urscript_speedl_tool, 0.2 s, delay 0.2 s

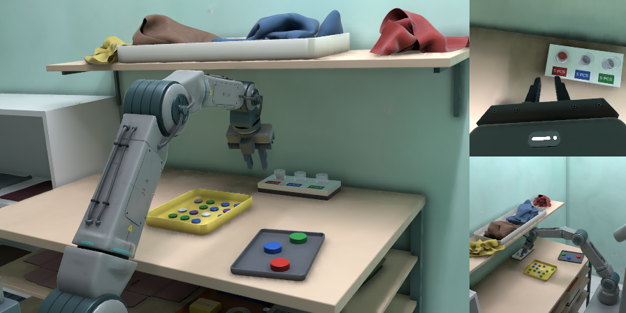R 36 365 1391, 15 87 48, 95 0 -31, 28. Base. Camera 451, -2 24 97, 100 6 0

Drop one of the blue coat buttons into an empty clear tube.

speedl(in_tool([-0.175, -0.118, -0.028, 0.20, 0.00, -0.34]), a=5)
rq_move(191)
set_base([0.000, 0.000, 0.00])
